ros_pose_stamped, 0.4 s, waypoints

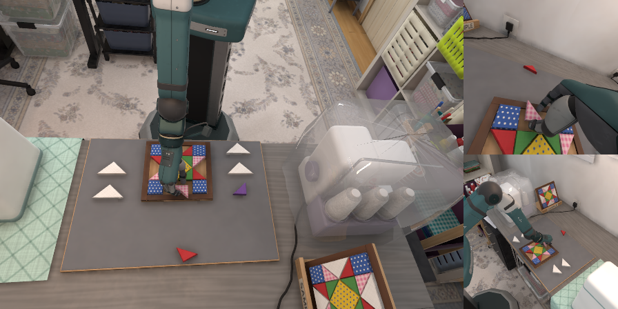R 595 153 44, -2 25 -97, 99 -11 -5, 11, tips 15 28 124, 16 65 125, 6 43 73. Base. Camera 937 280 782, -56 -1 -83, -23 96 14
pose: {position: {x: 0.5955, y: 0.1530, z: 0.0436}, orientation: {x: -0.742, y: -0.658, z: -0.076, w: 0.103}}
gripper: {position: 0.0105}
thumb: {thumb_x: 0.0148, thumb_y: 0.0284, thumb_z: 0.1244}
index: {index_x: 0.0156, index_y: 0.0651, index_z: 0.1251}
middle: {middle_x: 0.0065, middle_y: 0.0429, middle_z: 0.0730}
base: {forward: 0.0000, left: 0.0000, turn_left: 0.000}

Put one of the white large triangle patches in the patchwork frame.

pose: {position: {x: 0.5940, y: 0.1599, z: 0.0469}, orientation: {x: -0.745, y: -0.653, z: -0.009, w: 0.138}}
gripper: {position: 0.0110}
thumb: {thumb_x: 0.0150, thumb_y: 0.0287, thumb_z: 0.1244}
index: {index_x: 0.0154, index_y: 0.0650, index_z: 0.1250}
middle: {middle_x: 0.0061, middle_y: 0.0440, middle_z: 0.0744}
base: {forward: 0.0002, left: 0.0000, turn_left: 0.000}
